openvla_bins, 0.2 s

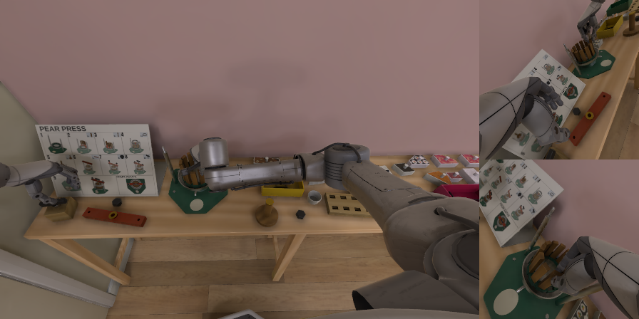R -143 38 779, -5 62 78, -46 -71 54, 0, tips 17 39 134, 18 60 135, 7 48 68, -11 46 60. L -530 99 635, 0 67 74, -48 65 -58, 48, tips 13 -18 134, 24 -83 136, 6 -83 135, -11 -84 131. Base. Head -15 48. Camera 1598, 0 -67 -75

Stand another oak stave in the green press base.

128 130 130 128 128 128 1 128 128 128 128 128 128 128 128 128 128 128 128 128 128 128 128 128 128 119 128 128 128 128 128 128 128 128 128 128 128 128 128 128 128 128 128
